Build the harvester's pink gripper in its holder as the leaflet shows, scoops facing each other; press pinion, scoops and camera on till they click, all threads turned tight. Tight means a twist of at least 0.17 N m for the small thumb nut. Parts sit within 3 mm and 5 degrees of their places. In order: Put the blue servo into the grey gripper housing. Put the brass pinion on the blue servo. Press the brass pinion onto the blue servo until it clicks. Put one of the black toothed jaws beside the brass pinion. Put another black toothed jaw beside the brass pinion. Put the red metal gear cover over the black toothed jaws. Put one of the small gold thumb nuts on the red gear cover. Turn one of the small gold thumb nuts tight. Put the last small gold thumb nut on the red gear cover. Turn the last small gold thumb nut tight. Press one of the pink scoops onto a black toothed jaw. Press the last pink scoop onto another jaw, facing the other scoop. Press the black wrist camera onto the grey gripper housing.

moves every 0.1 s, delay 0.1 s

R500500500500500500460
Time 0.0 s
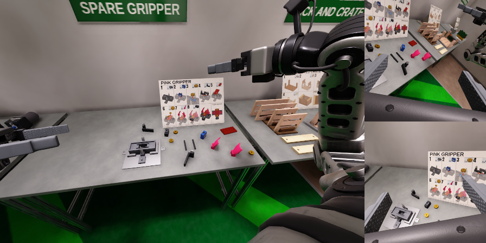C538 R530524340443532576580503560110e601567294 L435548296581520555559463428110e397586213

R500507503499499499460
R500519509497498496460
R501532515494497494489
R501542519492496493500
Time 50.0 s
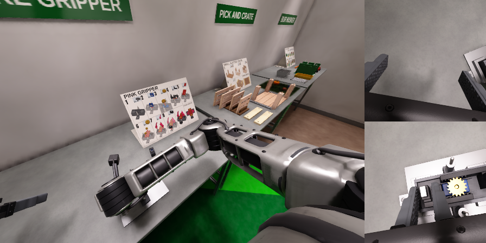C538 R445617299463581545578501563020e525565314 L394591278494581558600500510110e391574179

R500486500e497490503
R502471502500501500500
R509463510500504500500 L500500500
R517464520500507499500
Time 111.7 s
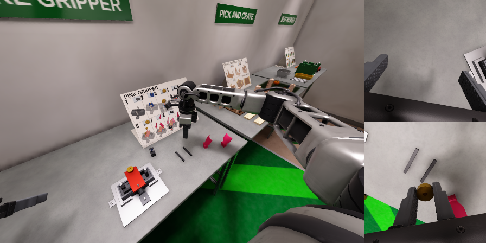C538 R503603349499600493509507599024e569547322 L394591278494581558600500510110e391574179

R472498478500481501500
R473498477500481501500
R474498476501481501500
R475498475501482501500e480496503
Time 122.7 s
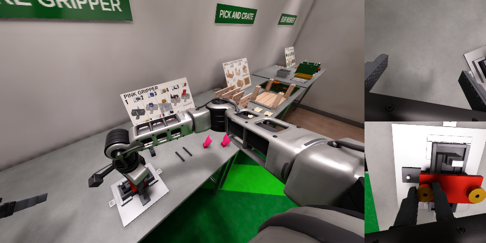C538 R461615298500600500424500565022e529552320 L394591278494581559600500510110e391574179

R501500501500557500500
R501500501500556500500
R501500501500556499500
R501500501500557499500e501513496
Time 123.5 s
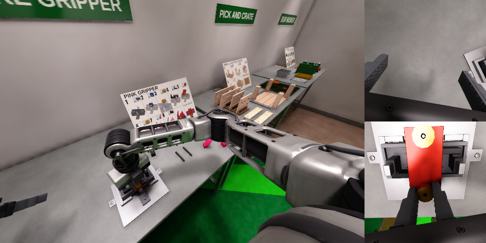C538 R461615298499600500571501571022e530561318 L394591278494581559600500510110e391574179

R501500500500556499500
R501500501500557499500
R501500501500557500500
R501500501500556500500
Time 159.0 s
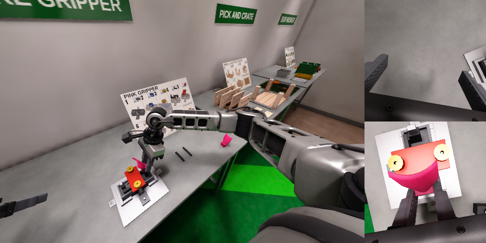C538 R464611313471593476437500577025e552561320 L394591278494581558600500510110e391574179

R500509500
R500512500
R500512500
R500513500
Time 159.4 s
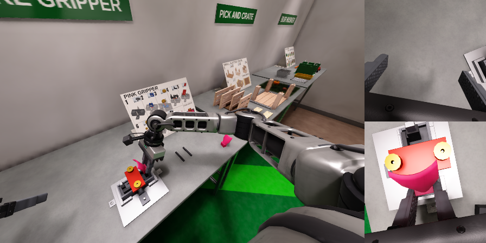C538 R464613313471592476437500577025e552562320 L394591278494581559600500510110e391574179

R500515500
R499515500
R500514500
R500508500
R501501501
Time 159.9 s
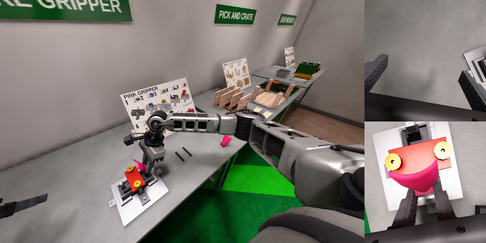C538 R464614314470592476437500577025e552563320 L394591278494581559600500510110e391574180

R501498501
R500496501
hold
hold
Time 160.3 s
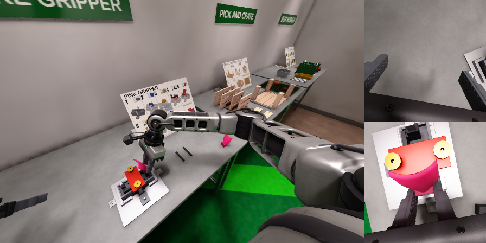C538 R465613313471593476437500577025e552562320 L394591278494581558600500510110e391574179

R500498500
hold
hold
R500500500
R500502500500500501529
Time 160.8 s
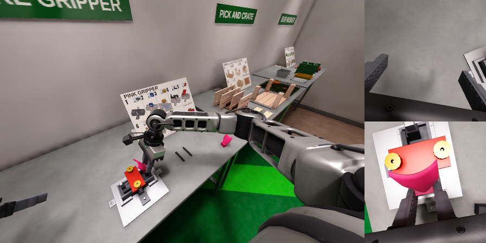C538 R465613313472593476437500577025e552562320 L394591278494581558600500510110e391574179

R500503500
R501502499500500500500
hold
R500500500
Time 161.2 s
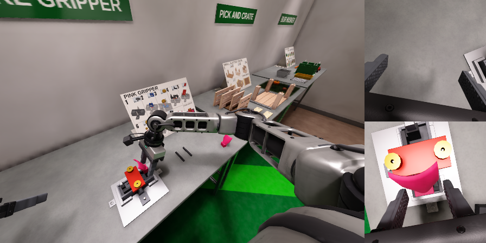C538 R465614313471593476437500577054e552562320 L394591278494581558600500510110e391574179

hold
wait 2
R500485500
R501470500500501500500
R504462503500505499500
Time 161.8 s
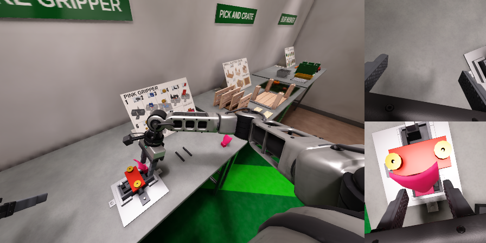C538 R464612313471593476437500577054e552561320 L394591278494581558600500510110e391574179

R507464507499509497500
R510475511499514495500
R512488512499517494500
R514496513499518494500
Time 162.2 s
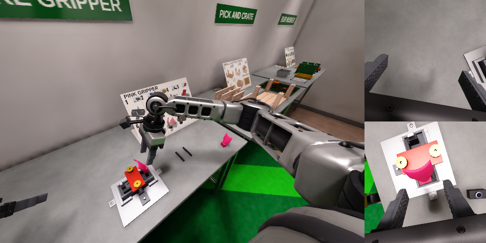C538 R467597316472594479447503585054e554555323 L394591278494581559600500510110e391574179

R514499514499518495504
R514501514498519495500
R515502513498519494500
R515503513499518494500
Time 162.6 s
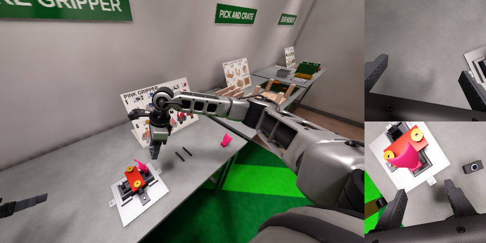C538 R473596322474595485473508596058e558553323 L394591278494581559600500510110e391574179

R515503513500518494500
R515503512499519495500
R515502512499519495500
R515502512500519495500
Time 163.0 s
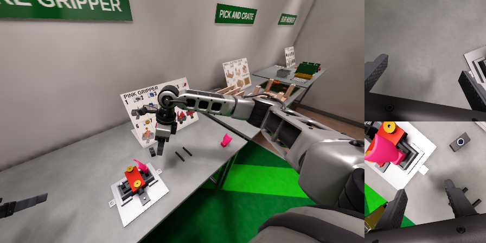C538 R480597327479597490501510599058e562552322 L394591278494581559600500510110e391574179

R515502513500519495500
R516502512500519495500
R516502512500518496500
R516502511500518496500
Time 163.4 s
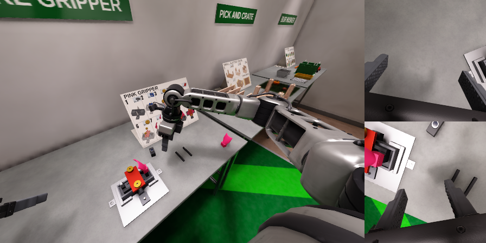C538 R486598332484599495530510595058e566551322 L394591278494581558600500510110e391574179

R516503511500519496500
R517503511501519496500e508495499
R517503511501519496500
R517501510501519496500
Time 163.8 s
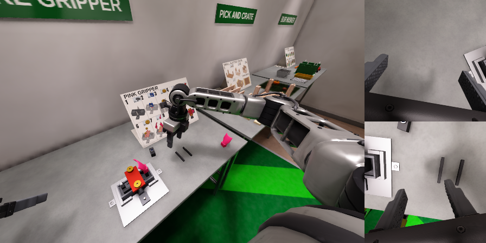C538 R493600337489599499555507583058e569550321 L394591278494581558600500510110e391574179

R517502510501519496500
R517502509501519497500
R518502509501519497500
R518502510502519497500
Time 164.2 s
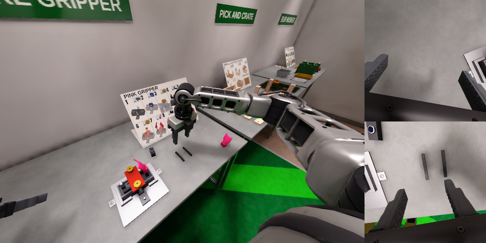C538 R500600342494600503577503564058e573549320 L394591278494581558600500510110e391574179

R517502509502519497500
R518502508502519497500
R518502509502519497500
R518502509502519497500
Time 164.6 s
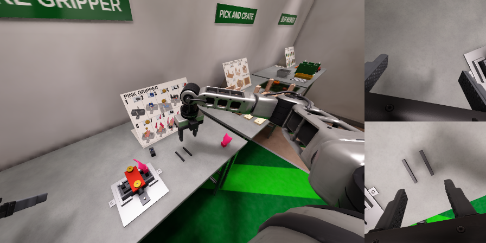C538 R508601345500600506592498540058e577549319 L394591278494581559600500510110e391574179

R518502508503519497500
R519502507503519497500
R519502507503519498500
R519502507503519498500
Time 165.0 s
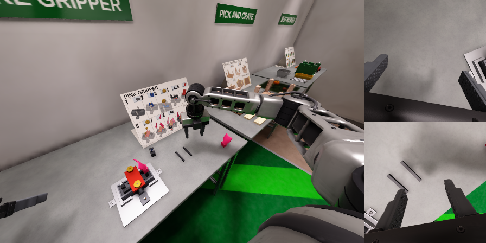C538 R516602349506599509599493513058e580548318 L394591278494581558600500510110e391574179

R519502507504519498500
R519502507504519498500
R519502506504518498500
R519502506504519498500
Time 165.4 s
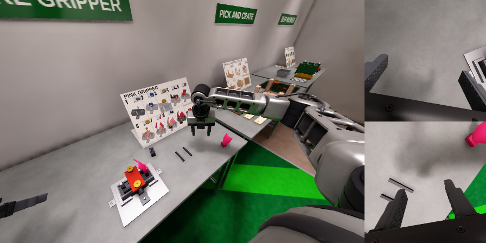C538 R524603352512599512598490484058e583548316 L394591278494581559600500510110e391574179

R519502505504519498500
R520502505504519498500
R520502505505518498500
R519501505505518498500
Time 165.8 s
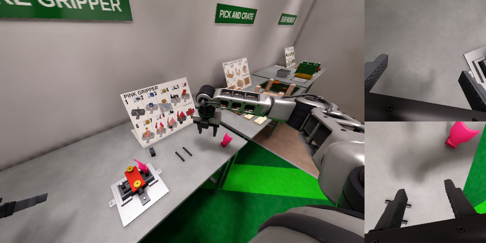C538 R532604354518597514589489457058e587548314 L394591278494581558600500510110e391574179

R519501505505519498500
R519502504505519498500
R520503504506518498500
R520503504506518498500
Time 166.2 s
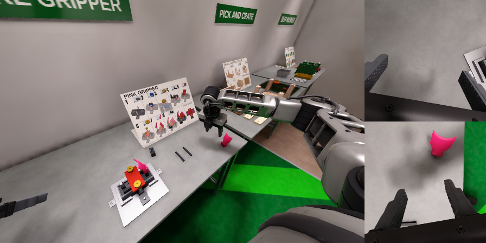C538 R540604356525596515574492433058e590548312 L394591278494581558600500510110e391574179

R520504504506518499500e507496496
R520508504505519499500
R519512503505518498500
R514519502504514498500
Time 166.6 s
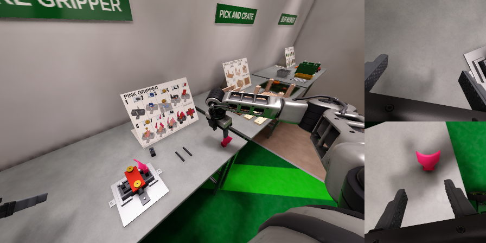C538 R549606358531594515552497415058e593548311 L394591278494581559600500510110e391574179

R509523502503509499500
R504517501
hold
R500500499
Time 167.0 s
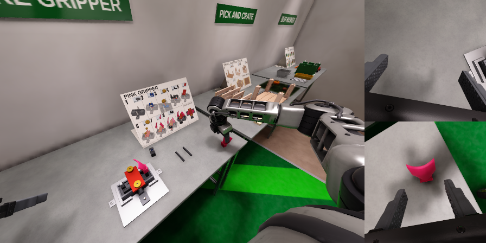C538 R554614359535593515539500408058e593550310 L394591278494581558600500510110e391574179

R500499499500500500500
hold
R500502501
R503512501
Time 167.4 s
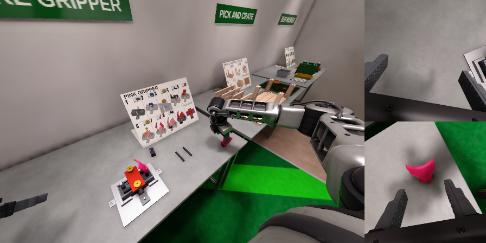C538 R554614359535593515539500408058e593550310 L394591278494581558600500510110e391574179

R506522502
R508529502
R507530502
R505526501
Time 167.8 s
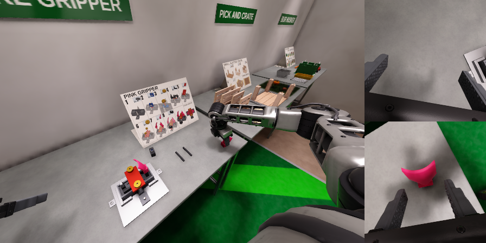C538 R556622359535593515539500408058e592553309 L394591278494581558600500510110e391574179

R502519501
R500510500
hold
hold
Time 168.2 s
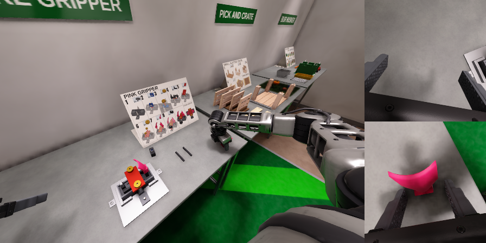C538 R557631360535593515539500408058e591556309 L394591278494581558600500510110e391574179

hold
R500500501500500500460
R500500500500500500460
R500500500500500500460
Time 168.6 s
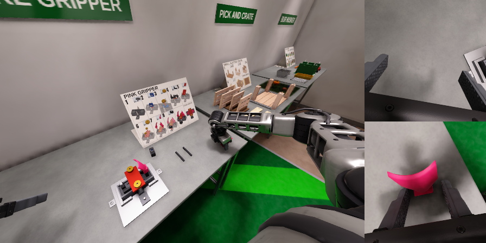C538 R557631360535593515539500408035e591556309 L394591278494581558600500510110e391574179

R501500500500500500475
hold
hold
hold
R499481500
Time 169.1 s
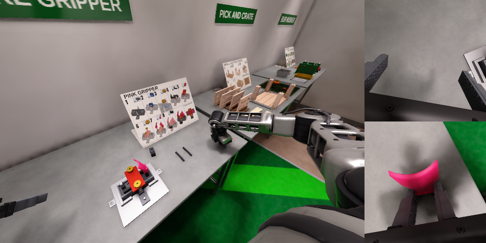C538 R557631360535593515539500408025e591556309 L394591278494581558600500510110e391574179

R498462500
R497450499
R496447498
R492446498
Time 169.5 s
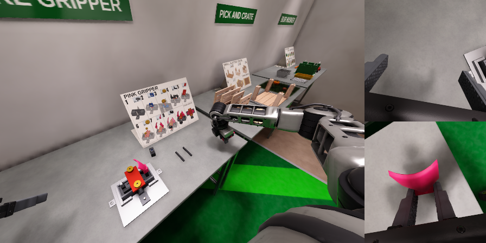C538 R556618360534593515540500408025e594551309 L394591278494581559600500510110e391574179

R489446497500499500500
R483448496e493485508
R477451494500499500500e487484512
R468457492499498500500e480481516
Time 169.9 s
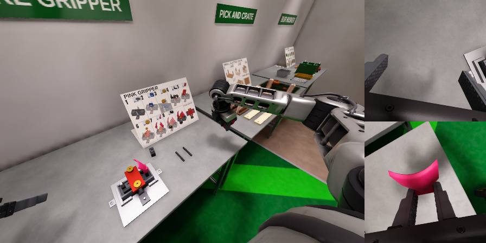C538 R552595358534593516540501409025e594545310 L394591278494581558600500510110e391574179

R461465490e474480518
R454477488500498500500e469477519
R450488486500497500500e465476518 Le500500501
R448495484500497500500e460475516
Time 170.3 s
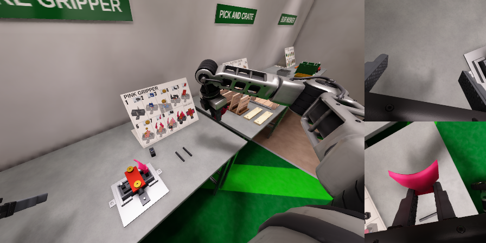C538 R536580354534593516543500410025e583537317 L394591278494581559600500510110e391574179

R447498484500497500500e459475513
R447500482500497500500e456475510
R447500481500497501500e455473506
R448500479500497501500e454474502
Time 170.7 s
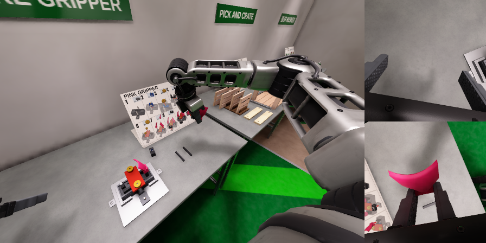C538 R513578347534592518547500412025e566526323 L394591278494581558600500510110e391574179

R450500477500497500500e453484500
R451500475499497500500e454495499
R451501473499496501500e453497496
R452501471500496501500e454491491
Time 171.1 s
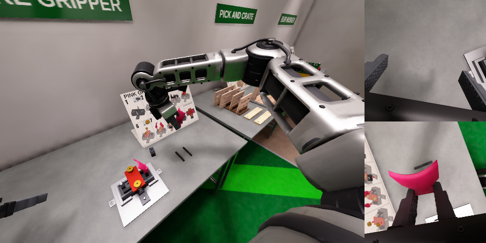C538 R492578337533592519551500414025e545518324 L394591278494581558600500510110e391574179

R454500469501497500500e454492488
R457499467500497500500e456497487
R458500464500496501500e457498484
R460502462500496501500e458493479
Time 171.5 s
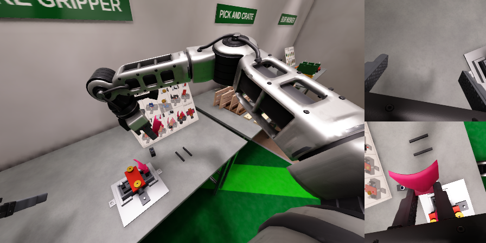C538 R472579324532592521555500416025e525516319 L394591278494581558600500510110e391574179

R461504462500497500500e459495476
R463511464500497500500
R465519466499497501500
R471529472500497501500
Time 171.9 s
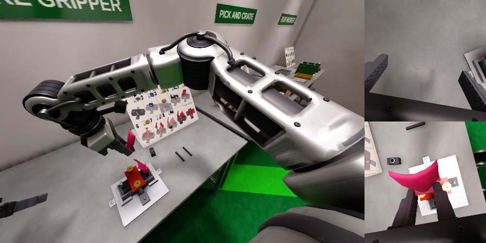C538 R455581308531592523559500419025e508515309 L394591278494581558600500510110e391574180

R478536478
R486540486500499500500e484529490
R491540492e490530494
R496537496
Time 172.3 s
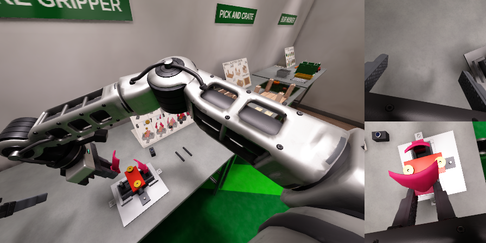C538 R445595298530593523561500421025e497525302 L394591278494581558600500510110e391574180

R499530499
R500518500
hold
hold
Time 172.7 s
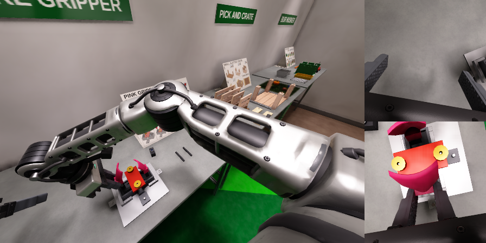C538 R444608297530593523561500421025e494534301 L394591278494581558600500510110e391574179

hold
R500501499500498500500
R500502499500497500500
R501502499500497500500
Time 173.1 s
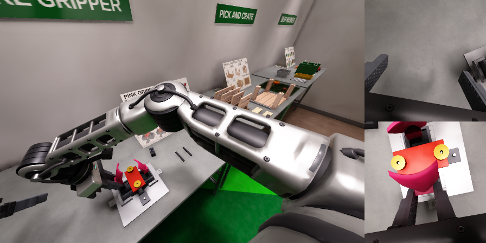C538 R444608297529593524563500422025e494534301 L394591278494581558600500510110e391574179

R501501499500498500500
hold
R499500500500499500500
hold
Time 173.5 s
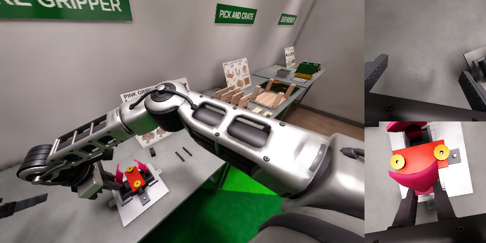C538 R445609297529593524565500424025e495534301 L394591278494581558600500510110e391574179

R500500500
hold
R500501500
R500502500
R500505500
R500506500
